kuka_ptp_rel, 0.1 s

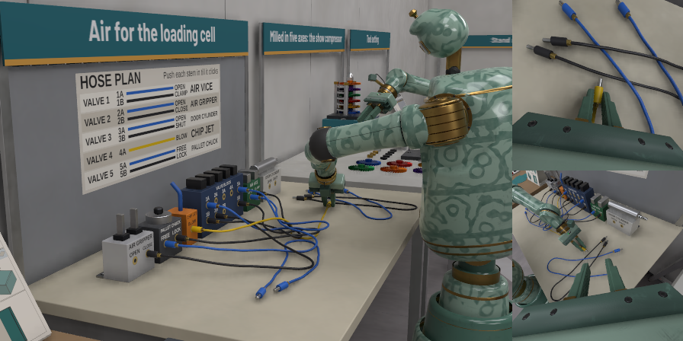R joints 128 100 -105 102 -77 86 -79, 434 -440 267, 44 63 -64, 82 -58 -1, 28. L joints 86 -5 -104 69 -106 45 -19, 484 -196 16, 8 -57 -82, -99 -13 0, 15. Torso joints 275. Base. Camera -97 1745 532, 39 -90 -20, -92 -40 0

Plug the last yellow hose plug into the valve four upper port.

L: PTP_REL {A1 0.05, A2 0.03, A3 0.04, A4 -0.01, A5 0.08, A6 0.06, A7 -0.10}
L: GRIP(5.2)
